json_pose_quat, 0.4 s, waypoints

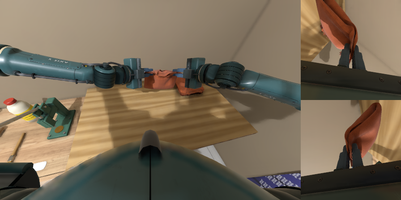R 511 -118 1012, 71 55 -43, -50 -3 -87, 8. L 506 2 1018, 65 -67 -35, 49 2 87, 8. Base. Head 0 49. Camera 107 0 1278, 66 0 -75, 0 -100 0
{"right": {"position": [0.511, -0.118, 1.012], "rotation": [0.509, -0.698, 0.477, -0.164], "gripper": 0.008}, "left": {"position": [0.506, 0.002, 1.018], "rotation": [0.560, 0.690, 0.446, 0.111], "gripper": 0.008}, "base": [0.000, 0.000, 0.000], "head": [0.000, 0.851]}

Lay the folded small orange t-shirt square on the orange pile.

{"right": {"position": [0.613, -0.233, 1.007], "rotation": [0.529, -0.712, 0.434, -0.158], "gripper": 0.007}, "left": {"position": [0.596, -0.110, 1.014], "rotation": [0.563, 0.664, 0.466, 0.157], "gripper": 0.007}}
